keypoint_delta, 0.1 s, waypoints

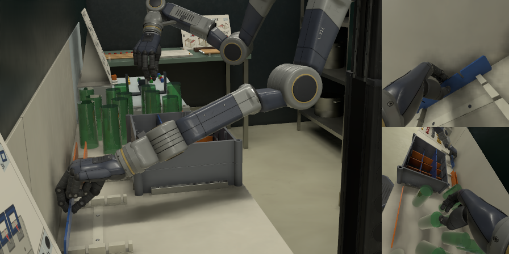R -130 283 1608, 0 100 0, -26 0 -97, 15, tips 15 32 124, 24 61 125, 6 62 125, -10 40 67, -22 39 60. L -257 430 951, -48 87 -8, 86 49 15, 0, tips 15 -39 124, 24 -54 125, 6 -54 125, -10 -42 56, -22 -41 51. Base. Camera 475, -1 27 96, 100 3 0

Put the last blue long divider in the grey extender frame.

R500499501502501503499501495t500500500i500500500m500500500r500500500l500500500 L511449502496498499496498499t501485495i499506498m500507497r500500500l500500500 B500500500
